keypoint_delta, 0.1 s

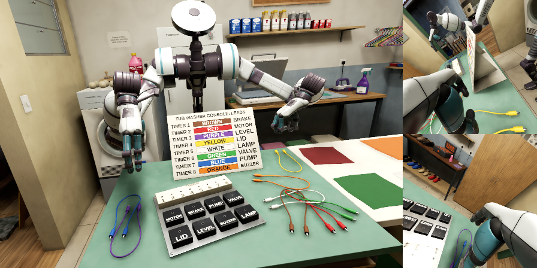R -226 306 648, 0 100 0, 12 0 -99, 119, tips 21 -14 152, 30 130 154, 6 130 155. L 374 386 976, 0 100 -2, 94 0 33, 21, tips 24 -29 133, 25 -86 135, 9 -54 92. Base. Camera 536, -2 35 94, 100 7 0

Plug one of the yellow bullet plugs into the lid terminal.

R500500500500500500500500500 L500530524501501497498501510t500500500i500499500m500500501 B500500500
